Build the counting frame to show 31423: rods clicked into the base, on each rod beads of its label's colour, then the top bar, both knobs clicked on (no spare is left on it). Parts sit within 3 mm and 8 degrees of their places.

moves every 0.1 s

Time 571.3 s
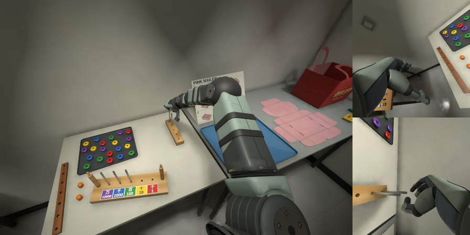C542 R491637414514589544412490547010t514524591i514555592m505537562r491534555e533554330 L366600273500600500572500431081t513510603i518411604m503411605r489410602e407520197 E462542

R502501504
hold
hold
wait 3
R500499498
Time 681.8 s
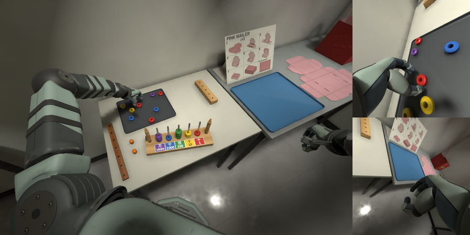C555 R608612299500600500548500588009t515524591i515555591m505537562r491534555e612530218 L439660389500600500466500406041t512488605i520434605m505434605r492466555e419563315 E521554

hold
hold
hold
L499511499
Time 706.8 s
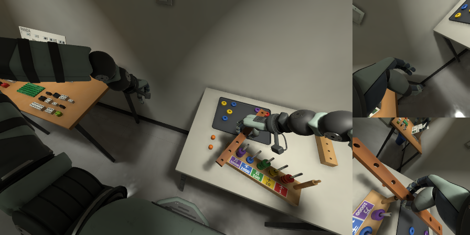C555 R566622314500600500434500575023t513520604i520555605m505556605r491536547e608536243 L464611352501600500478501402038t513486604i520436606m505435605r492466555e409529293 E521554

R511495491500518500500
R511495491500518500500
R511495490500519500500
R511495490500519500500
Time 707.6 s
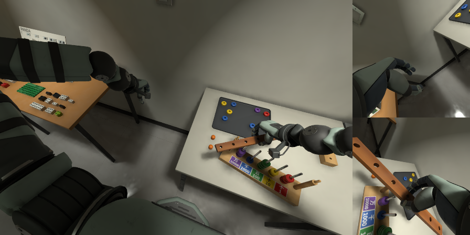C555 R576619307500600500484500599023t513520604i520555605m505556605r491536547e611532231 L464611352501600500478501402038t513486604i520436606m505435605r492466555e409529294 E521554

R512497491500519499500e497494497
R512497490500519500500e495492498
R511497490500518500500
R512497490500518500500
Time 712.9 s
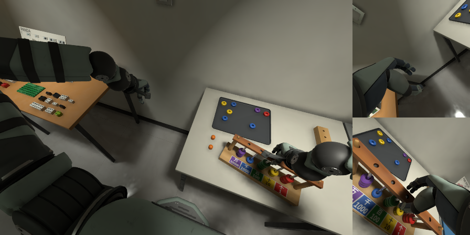C555 R594634295499600501560500580039t512512604i521564606m506564605r491535550e607533241 L464611352501600500478501402038t513486604i520436606m505435605r492466555e409529294 E521554

R499499499t500504500i499497500m500498500r500499506
R498490500m500498500e499496497
R494479502t501509499i499495499m500496499r500500502e495489494
R481475508500498500500t500502500i500499500m500498500r500500501
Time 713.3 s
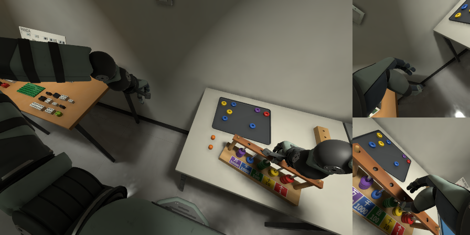C555 R593630295499600501560500580032t513517604i520561606m506563605r491534555e606530239 L464611352501600500478501402038t513486604i520436606m505435605r492466555e409529294 E521554

R466477515500494500500t500503500i500498500m500498500
R455482522500491500500t500499500i500501500
R451488525500488500500t500499500
R450496525500486499500
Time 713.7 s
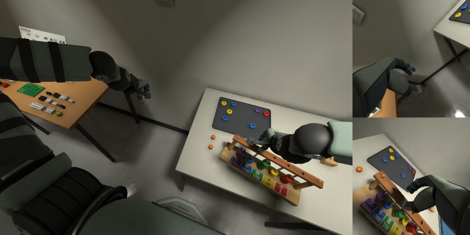C555 R576622304499600501549500587030t513518604i520561605m506561605r491534555e594523248 L464611352501600500478501402038t513486604i520436606m505435605r492466555e409529294 E521554

R451503523500485500500
R452512522500485500500
R455520522500485500500e479519534
R460530519501485500500
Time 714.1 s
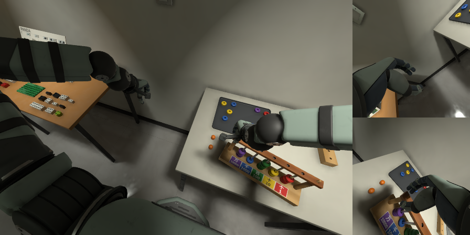C555 R555627314500600500529500596031t513518604i520561605m506561605r491534555e582526262 L464611352501600500478501402038t513486604i520436606m505435605r492466555e409529294 E521554

R467539516501485500500
R476546511500487500500
R484550507500490500500
R491548503501493500500
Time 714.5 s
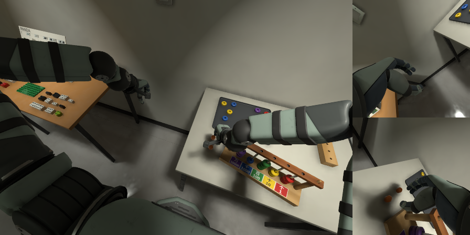C555 R544646320500600499510501600031t513518604i520561605m506561605r491534555e577542274 L464611352501600500478501402038t513486604i520436606m505435605r492466555e409529293 E521554

R496543501
R499526500
R500509499
hold
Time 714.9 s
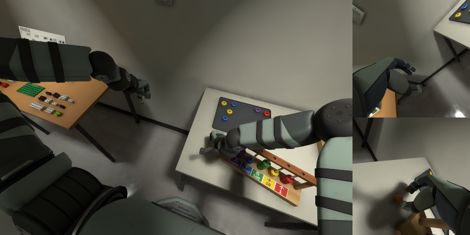C555 R542659320500600500507500600031t513518604i520561605m506561605r491534555e575552279 L464611352501600500478501402038t513486604i520436606m505435605r492466555e409529293 E521554

hold
hold
hold
R502499499
hold
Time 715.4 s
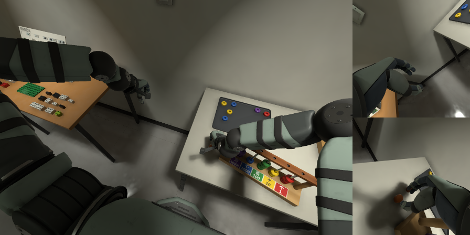C555 R542658320500600500507500600031t513518604i520561605m506561605r491534555e576551279 L464611352501600500478501402038t513486604i520436606m505435605r492466555e409529293 E521554

R501499498
hold
hold
R499508498
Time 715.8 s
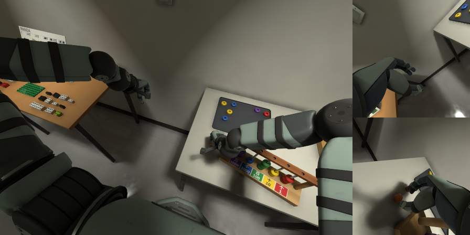C555 R543658320500600500507500600031t513518604i520561605m506561605r491534555e576551279 L464611352501600500478501402038t513486604i520436606m505435605r492466555e409529293 E521554

R498516498
R499519499e499519505
R500516499t500501500i500498500m500498500e501516503
R501511498500500500500t500504500i500495500m500495500e501512502
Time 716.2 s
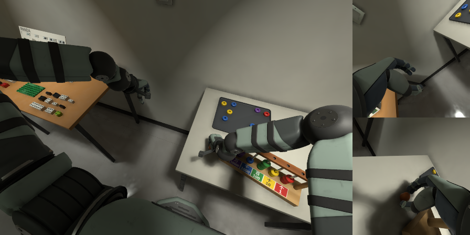C555 R542666320500600500507500600029t513518604i520560605m506560605r491534555e575558280 L464612352501600500478501402038t513486604i520436606m505435605r492466555e409529293 E521554

R501506498
Rt500504500i500495500m500495500
Rt500503500i500495500m500495500
Rt500503500i500495500m500495500
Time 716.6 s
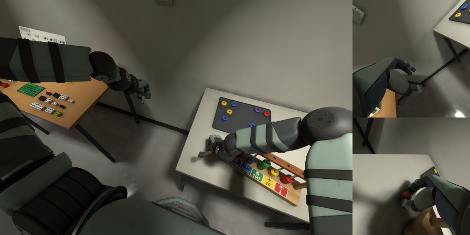C555 R542667320500600500507500600019t513522604i520554606m506553605r491534555e575560281 L464612352501600500478501402038t513486604i520436606m505435605r492466555e409529293 E521554

Rt500504500i500495500m500495500
R500497499t500501500i500499500m500499500
R500485499t500506499i500498499m500498499r500500499
R501470499t501511497i499496498m499496498r500500497
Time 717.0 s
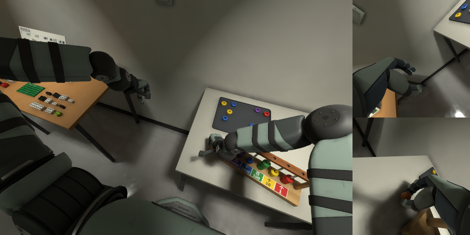C555 R542663320500600500507500600017t513523605i520552605m506552606r491534555e575557280 L464612352501600500478500402038t513486604i520436606m505435605r492466555e409529293 E521554

R504457497500503500500t501513496i499494498m499495497
R506450495500507500500r500500498
R511449492500510500500t501512497i499492498m500494498r500500498
R516450490500512500500r500500498
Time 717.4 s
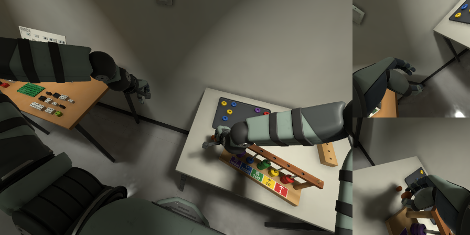C555 R546642318500600500518500598015t513525604i520552605m505551605r491534552e577541274 L464612352501600500478501402038t513486604i520436606m505435605r492466555e409529293 E521554

R522454487500514500500r500500498
R527458484500515500500
R532463480499516500500r500501498
R536468478499516500500
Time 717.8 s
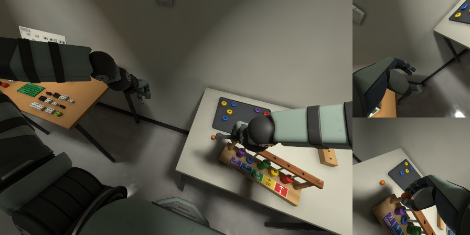C555 R558625311500600500540500592015t513524604i520552605m505551605r491535549e580526263 L464612352501600500478501402038t513486604i520436606m505435605r492466555e409529293 E521554

R540475476500517500500e520484470
R543480474500518500500r500501498
R544486473499518500500
R544489473500517500500
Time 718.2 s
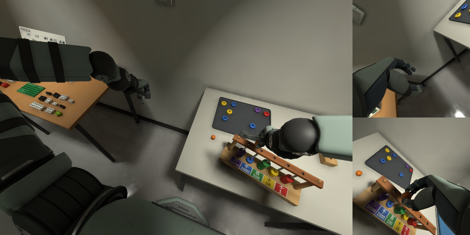C555 R576617301500600500563500578015t513524604i520552605m505551605r491536547e588519249 L464611352501600500478501402038t513486604i520436606m505435605r492466555e409529294 E521554

R545494473500517500500
R546497472499517500500
R546501472499516500500
R546504472500515499500e525511473
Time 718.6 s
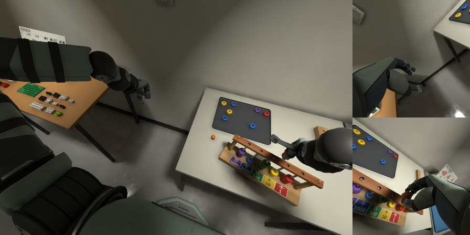C555 R596616289500600500580500560015t513524604i520552605m505551605r491536547e598520236 L464611352501600500478501402038t513486604i520436606m505435605r492466555e409529294 E521554

R545506473500514499500e526515473
R546509473500512500500e525517471
R545512473500510500500e525520468
R542514474500507499500e523524467
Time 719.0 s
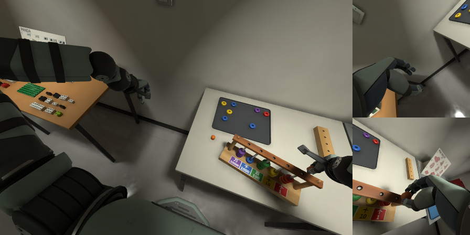C555 R616621278499600500589501546015t513524604i520552605m505551605r491536547e609527223 L464612352501600500478501402038t513486604i520436606m505435605r492466555e409529294 E521554

R534516479500504499500
R524516485
R512510492
hold
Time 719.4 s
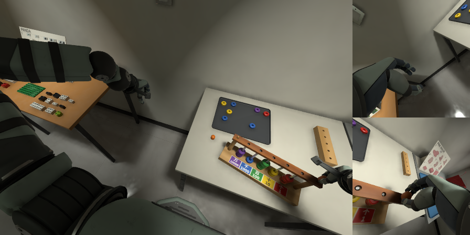C555 R624626273500600500590500544015t513524604i520552605m505551605r491536547e615536213 L464611352501600500478501402038t513486604i520436606m505435605r492466555e408529294 E521554

hold
hold
hold
hold
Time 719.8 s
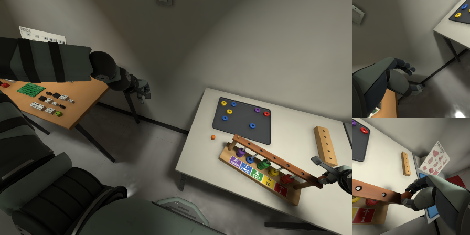C555 R624626273500600500590500544015t513524604i520552605m505551605r491536547e615536213 L464611352501600500478501402038t513486604i520436606m505435605r492466555e409529294 E521554

hold
R499499499
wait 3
R500501499
R500502498
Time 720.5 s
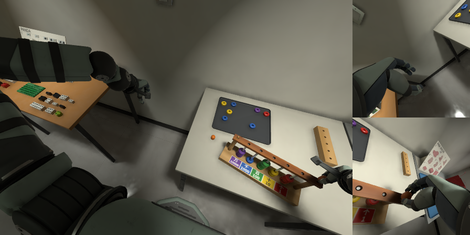C555 R624626273500600500590500544015t513524604i520552605m505551605r491536547e615536213 L464611352501600500478501402038t513486604i520436606m505435605r492466555e409529294 E521554

R500504498
R500504498
R500504498
R499504499
